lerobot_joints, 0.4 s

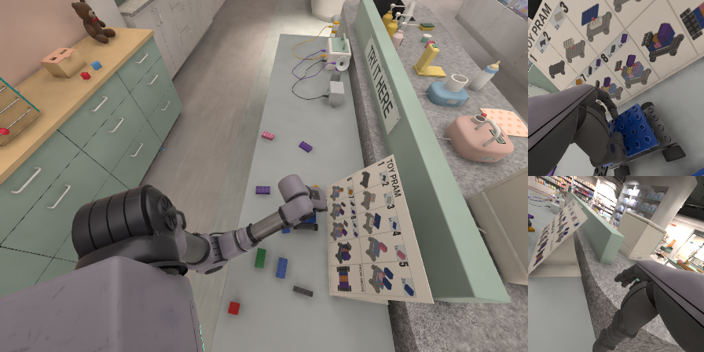R joints -33 81 136 32 -30 52, 411 -302 190, 11 24 -96, 94 30 18, 96, tips 15 -12 123, 26 105 124, 5 106 125, -16 106 122, -40 102 103. L joints 1 2 116 5 -82 -19, 466 278 62, 1 15 -99, -95 30 4, 12, tips 15 -27 108, 23 -65 110, 5 -44 74, -11 -40 66, -27 -38 59. Torso joints 520. Base. Head 68 57. Camera 186 65 770, 20 50 -84, 93 -37 0
{"right_j1.pos": -32.9, "right_j2.pos": 80.8, "right_j3.pos": 136.3, "right_j4.pos": 31.9, "right_j5.pos": -29.7, "right_j6.pos": 51.6, "right_grip.pos": 100, "right_thumb_x.pos": 15.0, "right_thumb_y.pos": -12.1, "right_thumb_z.pos": 123.1, "right_index_x.pos": 25.9, "right_index_y.pos": 105.4, "right_index_z.pos": 124.4, "right_middle_x.pos": 5.0, "right_middle_y.pos": 106.3, "right_middle_z.pos": 125.3, "right_ring_x.pos": -16.1, "right_ring_y.pos": 106.2, "right_ring_z.pos": 121.7, "right_little_x.pos": -39.7, "right_little_y.pos": 102.0, "right_little_z.pos": 103.2, "left_j1.pos": 1.4, "left_j2.pos": 2.0, "left_j3.pos": 115.9, "left_j4.pos": 5.1, "left_j5.pos": -81.8, "left_j6.pos": -18.7, "left_grip.pos": 12, "left_thumb_x.pos": 15.4, "left_thumb_y.pos": -27.4, "left_thumb_z.pos": 108.4, "left_index_x.pos": 22.5, "left_index_y.pos": -65.2, "left_index_z.pos": 109.8, "left_middle_x.pos": 5.0, "left_middle_y.pos": -43.6, "left_middle_z.pos": 74.2, "left_ring_x.pos": -11.3, "left_ring_y.pos": -39.8, "left_ring_z.pos": 66.2, "left_little_x.pos": -27.1, "left_little_y.pos": -37.7, "left_little_z.pos": 59.3, "t1.pos": 519.7, "forward.pos": 0.0, "left.pos": 0.0, "turn_left.pos": 0.0, "pan.pos": 68.2, "tilt.pos": 57.2}

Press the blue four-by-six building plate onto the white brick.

{"right_j1.pos": -32.9, "right_j2.pos": 80.9, "right_j3.pos": 136.3, "right_j4.pos": 31.9, "right_j5.pos": -29.7, "right_j6.pos": 51.7, "right_grip.pos": 100, "right_thumb_x.pos": 15.0, "right_thumb_y.pos": -12.0, "right_thumb_z.pos": 123.1, "right_index_x.pos": 25.9, "right_index_y.pos": 105.4, "right_index_z.pos": 124.4, "right_middle_x.pos": 5.0, "right_middle_y.pos": 106.3, "right_middle_z.pos": 125.3, "right_ring_x.pos": -16.1, "right_ring_y.pos": 106.2, "right_ring_z.pos": 121.8, "right_little_x.pos": -39.7, "right_little_y.pos": 102.0, "right_little_z.pos": 103.2, "left_j1.pos": 1.2, "left_j2.pos": 2.0, "left_j3.pos": 116.3, "left_j4.pos": 5.1, "left_j5.pos": -82.0, "left_j6.pos": -18.7, "left_grip.pos": 11, "left_thumb_x.pos": 16.2, "left_thumb_y.pos": -28.0, "left_thumb_z.pos": 108.6, "left_index_x.pos": 22.6, "left_index_y.pos": -63.5, "left_index_z.pos": 108.9, "left_middle_x.pos": 5.0, "left_middle_y.pos": -43.7, "left_middle_z.pos": 73.7, "left_ring_x.pos": -11.5, "left_ring_y.pos": -39.9, "left_ring_z.pos": 65.7, "left_little_x.pos": -27.2, "left_little_y.pos": -37.6, "left_little_z.pos": 59.0, "t1.pos": 519.7, "forward.pos": -0.3, "left.pos": 0.1, "turn_left.pos": 0.0, "pan.pos": 68.1, "tilt.pos": 57.2}
